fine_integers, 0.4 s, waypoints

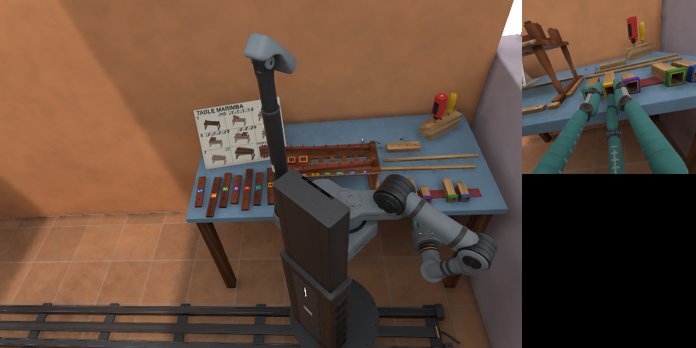R 411 -85 40, 70 71 0, 61 -61 50, 26. Base. Camera -547 -501 1329, 36 58 -73, 75 -64 -15
41117,-8466,3967,-16644,-12810,-20782,2579,0,0,0

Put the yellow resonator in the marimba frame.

43367,-6143,3958,-16639,-12805,-20779,2575,-15,17,0
